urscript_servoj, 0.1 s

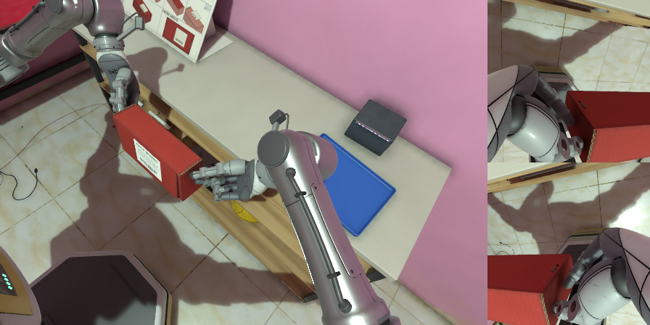R joints 68 71 -54 115 135 -78 102, 472 -136 883, -65 74 -17, 20 -4 -98, 9, tips 15 32 135, 17 68 135, 7 47 81, -11 44 72. L joints 48 51 -21 117 120 -100 120, 471 112 883, -65 -74 -18, -21 -5 98, 8, tips 16 -34 134, 17 -68 135, 6 -48 80, -11 -44 71. Torso joints 508. Base. Camera 305 -348 1372, 45 30 -84, 66 -75 9
servoj([1.1885, 1.2350, -0.9501, 2.0133, 2.3526, -1.3682, 1.7834]) # right
rq_move(232) # right
set_thumb([0.015, 0.032, 0.135]) # right
set_index([0.017, 0.068, 0.135]) # right
set_middle([0.007, 0.047, 0.081]) # right
set_ring([-0.011, 0.044, 0.072]) # right
servoj([0.8370, 0.8814, -0.3659, 2.0399, 2.0941, -1.7469, 2.1002]) # left
rq_move(236) # left
set_thumb([0.016, -0.034, 0.134]) # left
set_index([0.017, -0.068, 0.135]) # left
set_middle([0.006, -0.048, 0.080]) # left
set_ring([-0.011, -0.044, 0.071]) # left
set_torso([0.508])
set_base([0.000, 0.000, 0.0000])

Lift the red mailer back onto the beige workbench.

servoj([1.1964, 1.2350, -0.9527, 2.0327, 2.3483, -1.3570, 1.8089]) # right
rq_move(227) # right
set_thumb([0.015, 0.030, 0.135]) # right
set_index([0.017, 0.069, 0.135]) # right
set_ring([-0.011, 0.043, 0.071]) # right
servoj([0.8437, 0.8801, -0.3715, 2.0566, 2.0905, -1.7381, 2.1240]) # left
rq_move(230) # left
set_thumb([0.015, -0.031, 0.135]) # left
set_index([0.016, -0.068, 0.135]) # left
set_middle([0.006, -0.047, 0.080]) # left
set_base([0.043, -0.006, -0.0006])
